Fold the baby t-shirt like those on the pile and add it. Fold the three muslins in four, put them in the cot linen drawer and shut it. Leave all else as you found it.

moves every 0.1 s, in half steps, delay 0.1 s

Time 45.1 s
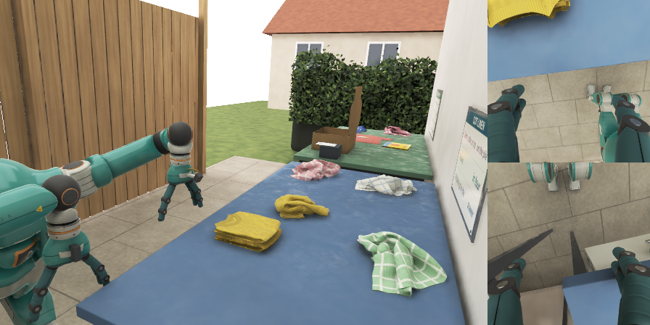C515 R411618404500600500560500580126t500425646i512574647m488574647e364568346 L453601488499600500440500420126t500575645i512426647m488426647e427563555

hold
R500496500 L500498500
R500490500e502502502 L500490500e502498500
R500480500e502500502 L500478500e504492500
R500470500e500492504 L498470500e504482500
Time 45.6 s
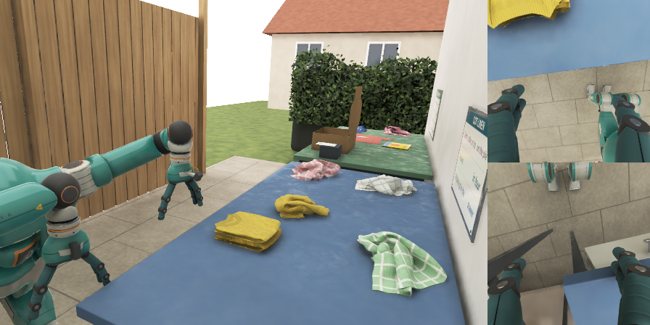C515 R411616404500600500560500580126t500425646i512574647m488574647e364568346 L453599488499600500440500420126t500575645i512426647m488426647e427563555

R500462500e498480506 L498464500e502472500
R500454500e498474506 L500454500e502466498
R498450500e498472506 L500450500500500500500e502466496
R500458500e498472506 L500458500e502470498
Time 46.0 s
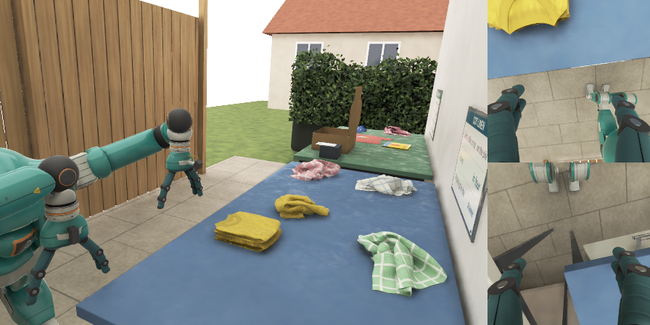C515 R410606404500600500560500580126t500425646i512574647m488574647e364562348 L453589488499600500440500420126t500575645i512426647m488426647e428555554

R500464500e498472506 L500464500e500468500
R500464500498500498500e496470504 L500462500e498462500
R500460500e496466504 L500460500e498460500
R500458500e496466506 L500458500e498460500
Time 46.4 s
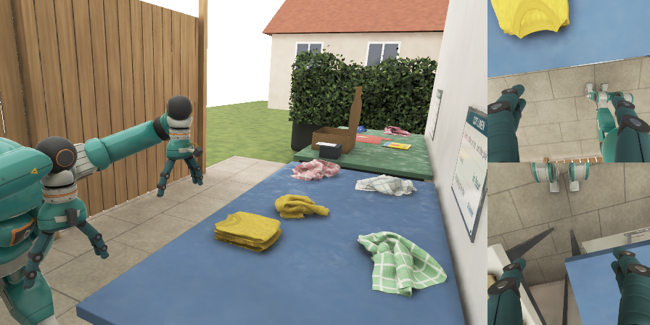C515 R410597404501600499560500580126t500425646i512574647m488574647e363556349 L453580488499600500440500420126t500575645i512426647m488426647e428548554

R500458500e496464506 L500460498e496458500
R500462500e496466504 L500462500500500498500e496460500
R500462500e496468504 L500462500e496464502
R500464500e496468504 L500464500e496462502
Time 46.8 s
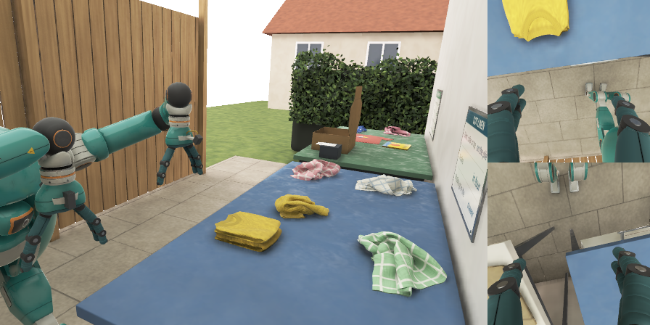C515 R410589404501600499560500580126t500425646i512574647m488574647e363550350 L453572488500600500440500420126t500575645i512426647m488426647e427541554

R500462500e494466506 L500462500e496458502
R500456500e494460506 L500456500e494452502
R500458500e492458506 L500458500498500500500e492450502
R500460500e492458506 L500460500e490450503
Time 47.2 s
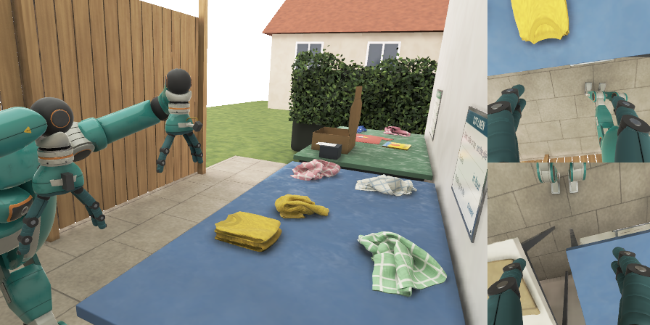C515 R410580404501600499560500580126t500425646i512574647m488574647e362542351 L453563488500600500440500420126t500575645i512426647m488426647e426531554

R500462502e493460508 L500460500e490450503
R500464502e491464509 L500464500e490450503
R500462500500500498500e489462509 L500462500500500498500e488446503
R498458500e487458511 L498458500e486440503
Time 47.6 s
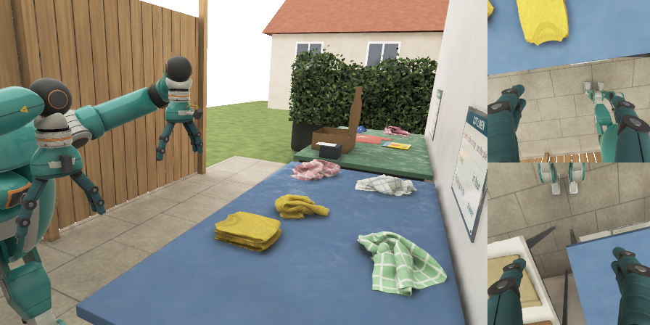C515 R411571404501600499560500580126t500425646i512574647m488574647e360533353 L453555488500600499440499420126t500575645i512426647m488426647e424520554

R498458500e487456513 L498460502e484434503
R500458500e485454517 L500458502e480426501
R500460500e481456519 L500458500e474416500
R500466500e479458521 L500464500e470408494
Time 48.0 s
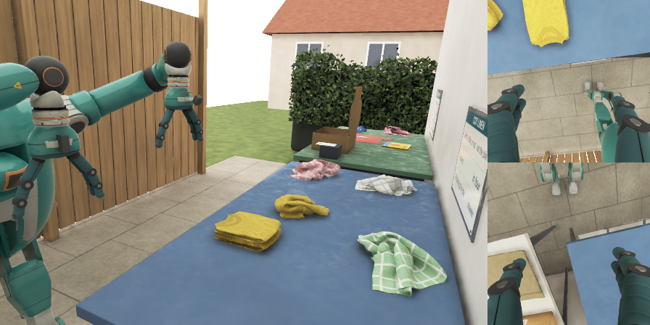C515 R410561404501600499560500580126t500425646i512574647m488574647e356521357 L452544488501600499440499420126t500575645i512426647m488426647e419501555

R500478500500500502500e479466523 L502474500e467408490
R500490498e483484521 L502486500502500502500e473428486
R502500498502500502500e493502512 L504498500e485458485
R502508498e500512502 L504508500502500502500e498486492
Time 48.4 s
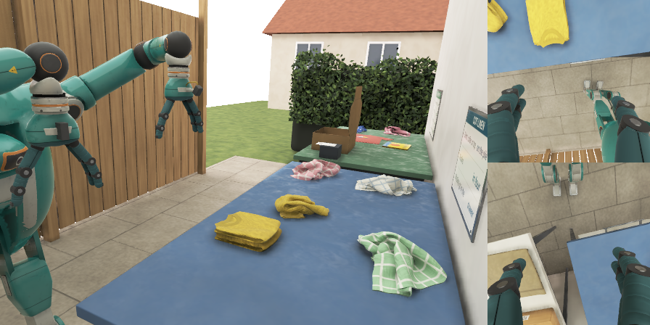C515 R410557404500600499560500580126t500425646i512574647m488574647e352516360 L452540488500600500440500420126t500575645i512426647m488426647e414487553

hold
hold
hold
hold
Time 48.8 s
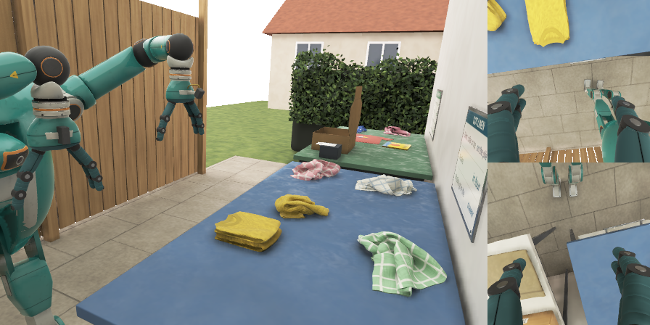C515 R410559404500600500560500580126t500425646i512574647m488574647e352518361 L453541488499600500440500420126t500575645i512426647m488426647e414485551

R500496500500500500500
B500502500
B501504501
B501506501
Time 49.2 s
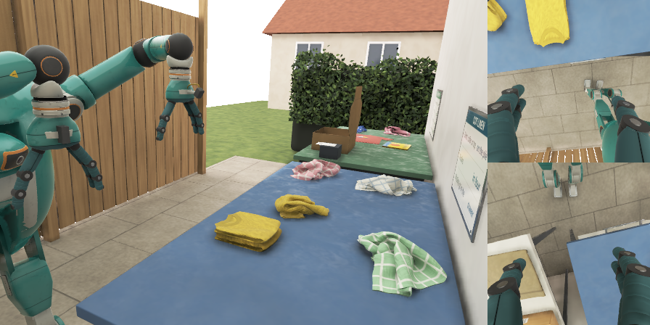C515 R411558404500600500560500580126t500425646i512574647m488574647e353518361 L453541488499600501440500420126t500575645i512426647m488426647e414485552

B502507501
B502509501
B502511502
B503513502
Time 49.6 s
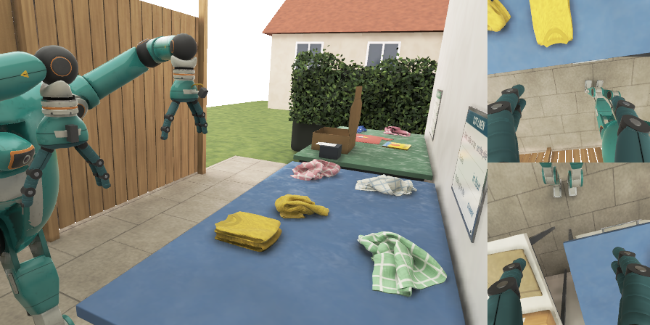C515 R414558407500600500560500580126t500425646i512574647m488574647e357518364 L456541491499600501440500420126t500575645i512426647m488426647e417485555

B503515502
B504517502
B504519502
B504520503
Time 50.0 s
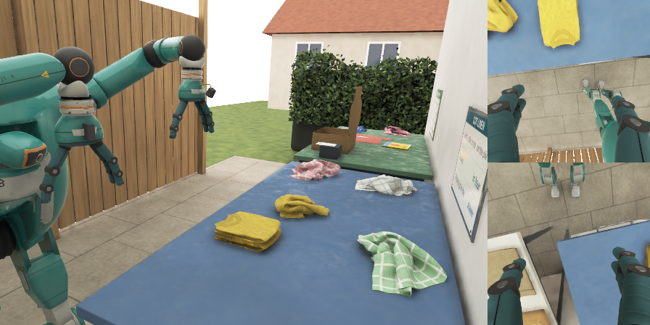C515 R420558413500600500559500580126t500425646i512574647m488574647e363518369 L462541497499600500441500420126t500575645i512426647m488426647e422485561

B504521503
B505523503
B506525503
B506527504
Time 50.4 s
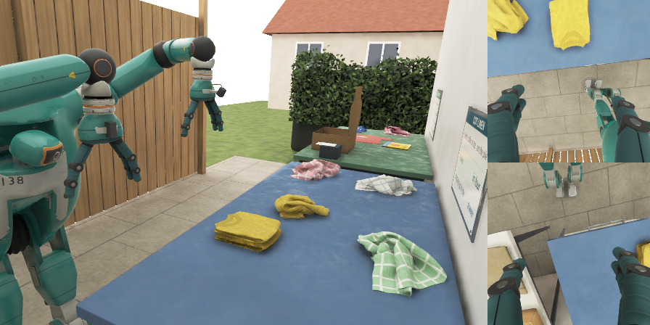C515 R429558421500600500559500581126t500425646i512574647m488574647e372518376 L469541505499600500441500419126t500575645i512426647m488426647e429485568

B506528504
B506529504
B506530504
R500500500 B506531505
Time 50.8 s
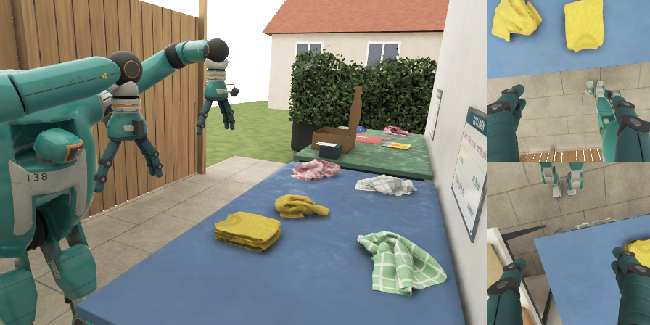C515 R438558429500600500558500582126t500425646i512574647m488574647e380518383 L477541515499600500442500418126t500575645i512426647m488426647e435485576

B507532505
B507534505
B507535505
B507536505
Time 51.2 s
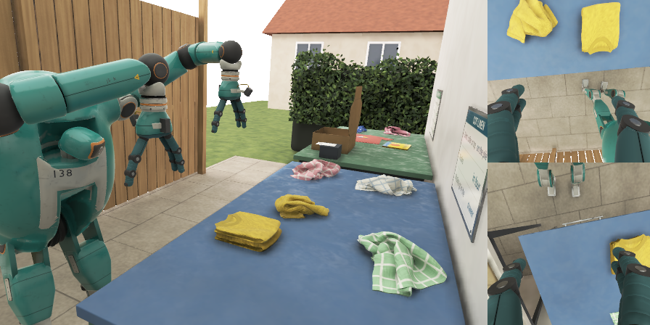C515 R450558441500600500557500582126t500425646i512574647m488574647e392518394 L488541527499600500443500418126t500575645i512426647m488426647e444485587

B508537505
B508537505
B508538505
B508539505
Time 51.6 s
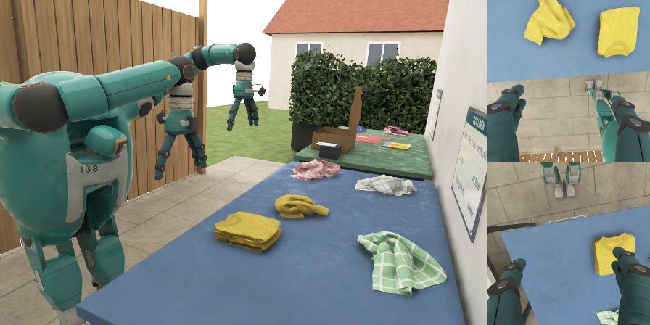C515 R464558456500600500555500583126t500425646i512574647m488574647e409518409 L501541542499600500445500417126t500575645i512426647m488426647e458485603

B508539505
B508539506
B508540506
B509540505
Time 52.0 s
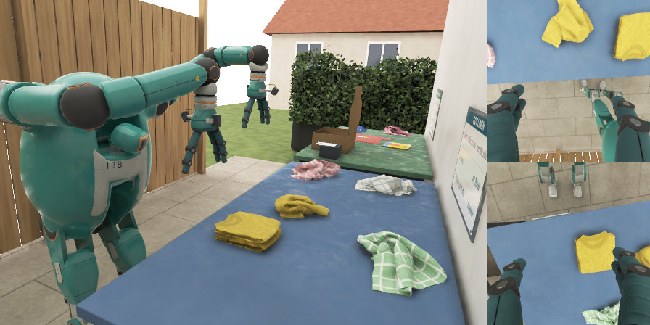C515 R476558468500600500554500584126t500425646i512574647m488574647e420518419 L511541555499600500446500416126t500575645i512426647m488426647e466485614

B509540505
B508540506
B508540506
B509541506
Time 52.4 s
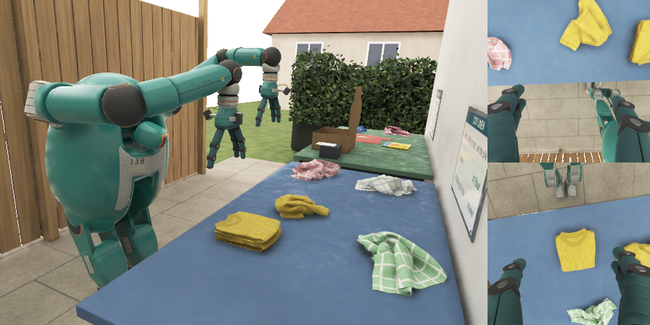C515 R490558483500600500552500585126t500425646i512574647m488574647e434518433 L524541571499600500448500415126t500575645i512426647m488426647e477485628

B509540505
B508540505
B508539506
B508538506
